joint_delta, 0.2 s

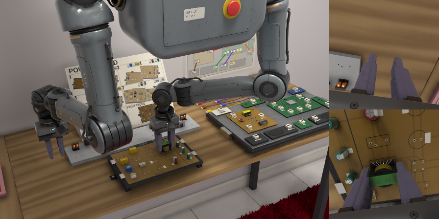R joints -10 11 -39 94 -11 -79 51, 265 -54 41, 0 0 -100, 0 100 0, 39. L joints -15 -4 11 103 14 -87 -25, 330 321 93, 0 0 -100, -1 100 0, 25. Torso joints 656. Base. Camera -787 451 840, 79 -38 -49, -45 -89 -2

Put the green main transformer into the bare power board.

R501500499496501503500461 B500500500
